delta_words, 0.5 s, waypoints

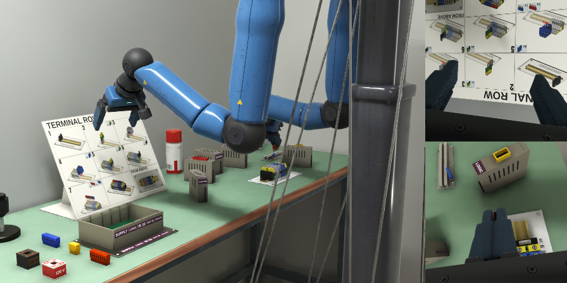R 223 379 1906, 42 71 57, 80 0 -60, 5. L -263 243 1482, -37 74 56, -83 0 -55, 94. Base. Camera 490, 0 20 98, 100 0 0

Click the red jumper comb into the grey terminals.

R left 22 down 16 near 92 tipaway 0 close 5 L right 0 B500500500
